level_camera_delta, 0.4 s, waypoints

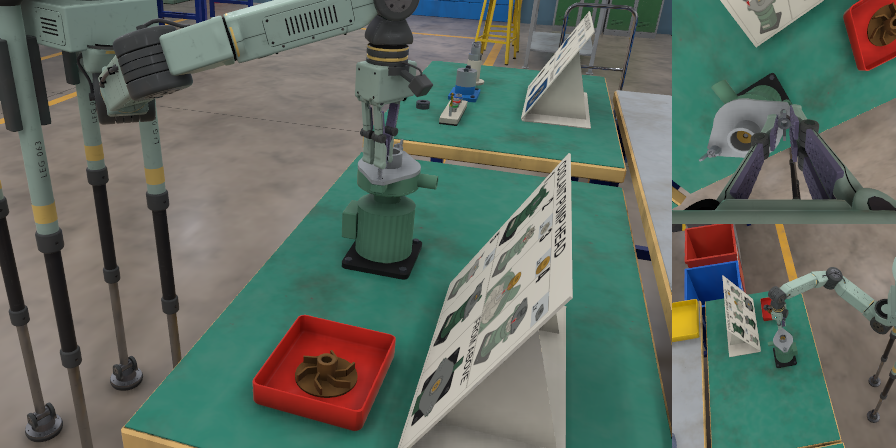R 83 358 991, 0 100 0, -75 0 -67, 14. Base. Camera 585, 1 44 90, 100 -3 0

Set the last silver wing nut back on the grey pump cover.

R501521500500500499492 B500500500
